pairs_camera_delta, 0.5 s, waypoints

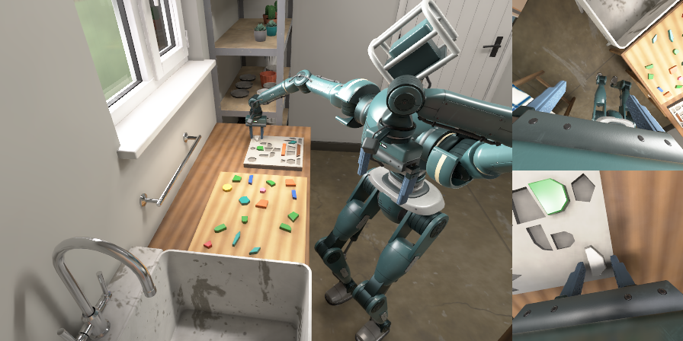R 4 -190 1727, 3 81 59, -99 -6 13, 47. L 283 29 697, 3 81 58, -44 -51 74, 110. Base. Camera 887, -3 -81 -58

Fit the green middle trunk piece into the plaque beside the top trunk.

R: position x=-6 y=-13 z=-37 rotation rx=+0.0 ry=+0.2 rz=+0.2 | L: position x=+0 y=+0 z=+0
